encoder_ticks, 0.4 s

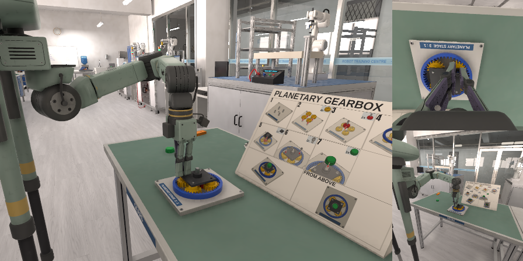R joints -19 106 87 124 75 84 -106, 507 -278 63, 0 0 -100, -2 100 0, 8. Torso joints 619. Base. Camera 233 -858 354, 47 84 -27, 87 -49 0
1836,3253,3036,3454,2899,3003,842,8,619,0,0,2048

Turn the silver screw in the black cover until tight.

1828,3192,3000,3459,2930,3061,1449,0,617,0,0,2048
